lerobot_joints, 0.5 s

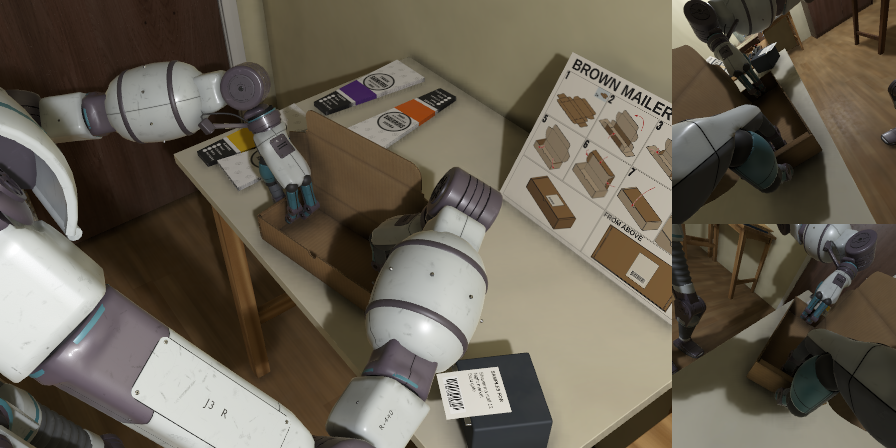R joints 36 31 -28 96 70 -89 -65, 588 -155 837, 0 -5 -100, -11 99 -5, 5, tips 22 45 152, 30 69 153, 6 71 152. L joints 35 38 -37 103 70 -75 -48, 559 136 829, -1 4 -100, -10 99 4, 5, tips 22 -45 152, 30 -69 153, 6 -71 151. Torso joints 548. Base. Camera 26 -799 1762, 42 61 -67, 79 -61 -7
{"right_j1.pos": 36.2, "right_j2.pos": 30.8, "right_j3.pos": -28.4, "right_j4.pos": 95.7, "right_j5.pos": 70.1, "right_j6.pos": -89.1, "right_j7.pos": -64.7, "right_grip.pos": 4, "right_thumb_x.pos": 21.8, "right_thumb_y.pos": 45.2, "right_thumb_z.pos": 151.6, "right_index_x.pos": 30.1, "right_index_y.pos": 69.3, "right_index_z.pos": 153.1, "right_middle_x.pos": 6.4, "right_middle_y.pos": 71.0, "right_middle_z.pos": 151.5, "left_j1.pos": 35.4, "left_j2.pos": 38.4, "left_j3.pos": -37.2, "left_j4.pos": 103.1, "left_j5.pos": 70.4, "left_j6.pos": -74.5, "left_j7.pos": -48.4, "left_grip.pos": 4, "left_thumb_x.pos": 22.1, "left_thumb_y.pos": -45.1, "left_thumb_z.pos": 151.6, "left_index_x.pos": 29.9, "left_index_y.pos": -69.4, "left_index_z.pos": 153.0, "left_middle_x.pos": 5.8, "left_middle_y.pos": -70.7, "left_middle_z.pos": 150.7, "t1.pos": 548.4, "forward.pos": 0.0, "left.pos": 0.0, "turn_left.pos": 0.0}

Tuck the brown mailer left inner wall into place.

{"right_j1.pos": 32.4, "right_j2.pos": 33.1, "right_j3.pos": -25.8, "right_j4.pos": 99.3, "right_j5.pos": 69.0, "right_j6.pos": -86.4, "right_j7.pos": -60.0, "right_grip.pos": 0, "right_thumb_x.pos": 23.7, "right_thumb_y.pos": 64.8, "right_thumb_z.pos": 144.6, "right_index_x.pos": 29.5, "right_index_y.pos": 56.9, "right_index_z.pos": 148.1, "right_middle_x.pos": 6.4, "right_middle_y.pos": 69.4, "right_middle_z.pos": 150.8, "left_j1.pos": 39.5, "left_j2.pos": 35.1, "left_j3.pos": -39.5, "left_j4.pos": 98.3, "left_j5.pos": 72.4, "left_j6.pos": -77.4, "left_j7.pos": -54.6, "left_grip.pos": 0, "left_thumb_x.pos": 24.1, "left_thumb_y.pos": -65.1, "left_thumb_z.pos": 144.5, "left_index_x.pos": 29.5, "left_index_y.pos": -58.9, "left_index_z.pos": 149.4, "left_middle_x.pos": 5.9, "left_middle_y.pos": -67.0, "left_middle_z.pos": 149.7, "t1.pos": 548.7, "forward.pos": -0.1, "left.pos": 0.0, "turn_left.pos": 0.0}
